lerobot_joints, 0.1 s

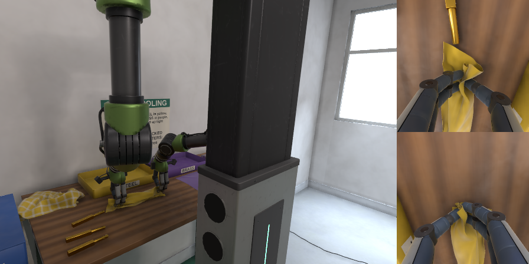R joints -25 -8 84 -24 -41 -142, 430 -93 861, 0 0 -100, -100 0 0, 0, tips 0 -10 146, 12 6 148, -12 6 147. L joints -22 -9 85 -22 -40 -146, 428 108 862, 0 0 -100, 100 0 0, 0, tips 0 9 145, 12 -7 148, -12 -7 148. Torso joints 839. Base. Camera -428 457 1344, 73 -66 -21, -66 -75 4
{"right_j1.pos": -24.6, "right_j2.pos": -8.3, "right_j3.pos": 84.3, "right_j4.pos": -23.7, "right_j5.pos": -41.1, "right_j6.pos": -142.5, "right_grip.pos": 0, "right_thumb_x.pos": 0.0, "right_thumb_y.pos": -10.3, "right_thumb_z.pos": 145.8, "right_index_x.pos": 11.5, "right_index_y.pos": 6.3, "right_index_z.pos": 147.5, "right_middle_x.pos": -11.5, "right_middle_y.pos": 6.1, "right_middle_z.pos": 147.3, "left_j1.pos": -22.0, "left_j2.pos": -9.5, "left_j3.pos": 85.5, "left_j4.pos": -21.5, "left_j5.pos": -40.1, "left_j6.pos": -146.1, "left_grip.pos": 0, "left_thumb_x.pos": 0.0, "left_thumb_y.pos": 9.0, "left_thumb_z.pos": 145.4, "left_index_x.pos": 11.5, "left_index_y.pos": -7.0, "left_index_z.pos": 147.5, "left_middle_x.pos": -11.5, "left_middle_y.pos": -7.3, "left_middle_z.pos": 147.5, "t1.pos": 839.1, "forward.pos": 0.0, "left.pos": 0.0, "turn_left.pos": 0.0}

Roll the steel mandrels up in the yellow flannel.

{"right_j1.pos": -24.5, "right_j2.pos": -8.1, "right_j3.pos": 84.0, "right_j4.pos": -23.8, "right_j5.pos": -40.9, "right_j6.pos": -142.4, "right_grip.pos": 0, "right_thumb_x.pos": 0.0, "right_thumb_y.pos": 16.8, "right_thumb_z.pos": 130.4, "right_index_x.pos": 11.5, "right_index_y.pos": -16.5, "right_index_z.pos": 135.8, "right_middle_x.pos": -11.5, "right_middle_y.pos": -15.4, "right_middle_z.pos": 135.8, "left_j1.pos": -21.9, "left_j2.pos": -9.2, "left_j3.pos": 85.0, "left_j4.pos": -21.7, "left_j5.pos": -39.8, "left_j6.pos": -145.9, "left_grip.pos": 0, "left_thumb_x.pos": 0.0, "left_thumb_y.pos": -17.1, "left_thumb_z.pos": 130.5, "left_index_x.pos": 11.5, "left_index_y.pos": 14.8, "left_index_z.pos": 135.7, "left_middle_x.pos": -11.5, "left_middle_y.pos": 15.3, "left_middle_z.pos": 135.7, "t1.pos": 838.9, "forward.pos": 0.2, "left.pos": 0.1, "turn_left.pos": 0.0}
